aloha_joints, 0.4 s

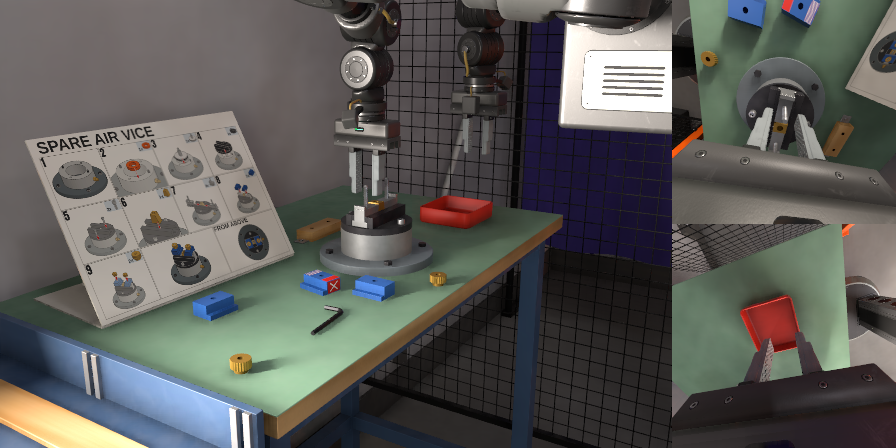R joints 106 50 -121 121 -69 0 75, 438 -342 161, 0 0 -100, -99 12 0, 32. L joints 96 3 -110 92 -70 5 -94, 500 31 142, 1 0 -100, 100 -5 1, 32. Torso joints 837. Base. Camera -113 1111 427, 51 -81 -27, -85 -53 -2
[1.681, 0.047, -1.919, 1.603, -1.224, 0.093, -1.636, 0.29, 1.850, 0.868, -2.106, 2.109, -1.208, -0.007, 1.310, 0.29, 0.837, 0.000, 0.000, 0.000]

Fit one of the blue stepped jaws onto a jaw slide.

[1.796, 0.195, -1.931, 1.903, -1.206, 0.112, -1.512, 0.67, 1.849, 0.863, -2.106, 2.107, -1.208, -0.006, 1.312, 0.29, 0.837, 0.000, 0.000, 0.000]
